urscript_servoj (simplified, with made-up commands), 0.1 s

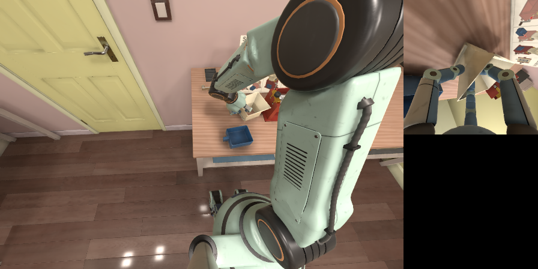R joints -16 23 116 -58 49 132, 452 -24 73, 20 -58 -79, 27 -75 61, 25, tips 0 -22 146, 17 10 146, -17 10 145. Torso joints 271. Base. Camera 36 207 620, 46 -2 -89, -5 -100 0
servoj([-0.2799, 0.3957, 2.0219, -1.0151, 0.8526, 2.3025])
rq_move(210)
set_thumb([0.000, -0.022, 0.146])
set_index([0.017, 0.010, 0.146])
set_middle([-0.017, 0.010, 0.145])
set_torso([0.271])
set_base([0.000, 0.000, 0.0000])

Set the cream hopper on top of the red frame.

servoj([-0.2687, 0.4185, 2.0243, -1.0406, 0.8317, 2.3262])
rq_move(202)
set_thumb([0.000, -0.023, 0.146])
set_index([0.020, 0.012, 0.146])
set_middle([-0.020, 0.011, 0.146])
